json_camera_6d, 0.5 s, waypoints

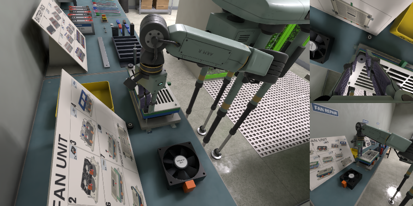R -24 8 558, -9 71 70, -66 -57 49, 23. Base. Camera 513, 9 -71 -70
{"arm": {"position": [-0.024, 0.008, 0.558], "rotation": [-0.749, 0.419, -0.512, -0.656, -0.572, 0.492], "gripper": 0.023}, "base": [0.000, 0.000, 0.000]}

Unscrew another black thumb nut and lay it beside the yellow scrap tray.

{"arm": {"position": [-0.026, 0.008, 0.558], "rotation": [0.356, 0.681, -0.640, -0.930, 0.189, -0.316], "gripper": 0.019}, "base": [0.000, 0.000, 0.000]}
